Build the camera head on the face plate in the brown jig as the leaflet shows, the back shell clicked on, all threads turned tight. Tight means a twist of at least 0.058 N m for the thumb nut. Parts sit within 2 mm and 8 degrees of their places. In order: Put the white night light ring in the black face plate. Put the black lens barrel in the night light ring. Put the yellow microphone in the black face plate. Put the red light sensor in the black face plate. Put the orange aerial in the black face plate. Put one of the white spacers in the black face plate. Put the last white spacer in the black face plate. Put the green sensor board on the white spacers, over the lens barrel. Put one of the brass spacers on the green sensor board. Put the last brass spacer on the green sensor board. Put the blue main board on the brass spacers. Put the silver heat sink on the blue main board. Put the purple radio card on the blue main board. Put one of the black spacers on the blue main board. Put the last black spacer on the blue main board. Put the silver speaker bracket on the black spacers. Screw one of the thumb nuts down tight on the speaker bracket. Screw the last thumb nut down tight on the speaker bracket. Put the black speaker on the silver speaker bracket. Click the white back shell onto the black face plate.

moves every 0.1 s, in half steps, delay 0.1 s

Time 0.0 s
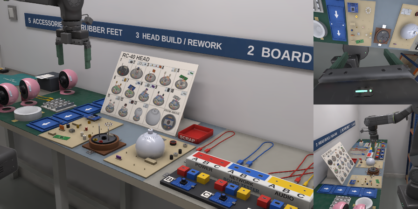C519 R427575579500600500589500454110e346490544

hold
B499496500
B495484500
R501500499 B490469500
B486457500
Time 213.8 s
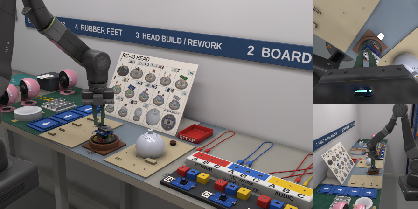C519 R450626566500600500600500491014e396497539

R500500500500614500500
R500500500499614499500
R500500500499614499500
R500500500500614500500
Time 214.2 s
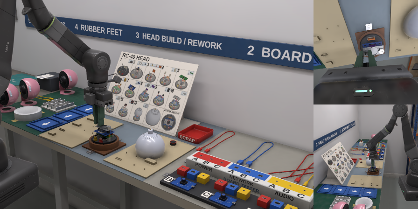C519 R450626566500600500557500418014e396497540

R501500499500614500500
R501500499500616500500
R501500499500616497500
R501500499500614497500
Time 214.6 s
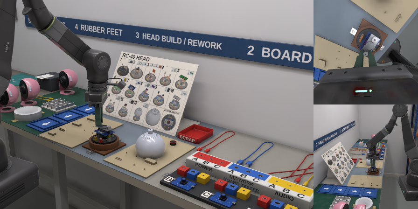C519 R450626566500600500472500404014e396497540

R501500499500614500500
R501500499500614500500
R500500497499614499500
R499500499499614499500
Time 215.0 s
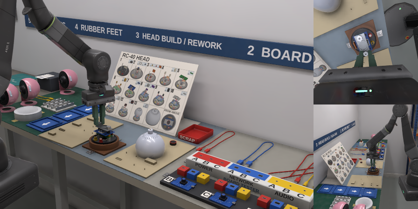C519 R450626566499600500408499460014e396497540

R499500499499614499500
R499500499500614500500
R500500497501614499500
R499500499500588500500
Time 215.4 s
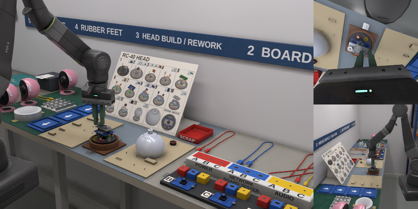C519 R450626566500600500410500544014e396497540

R499500499499542499500
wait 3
R499498499500500500510
R499498499500500500507
hold
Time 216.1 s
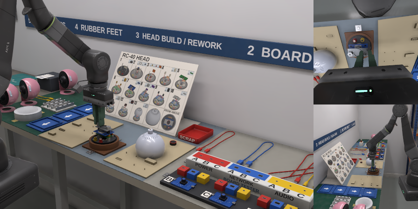C519 R450626566500600500420500560014e396497540

hold
hold
hold
R499500499500474500500
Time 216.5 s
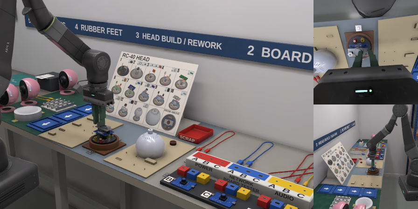C519 R450626566500600500420500560021e396497540

R499500499500428500500
R500500500500398500500
R499498501500388500500
R497498500500386500500
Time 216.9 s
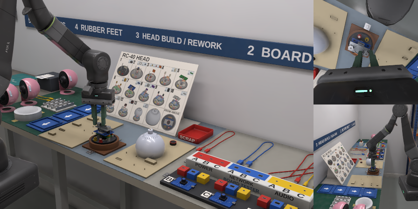C519 R450626566500600500400500496021e396497540

R499498499500386500500
R499500499501386501500
R499500499501386501500
R499498499500386500500
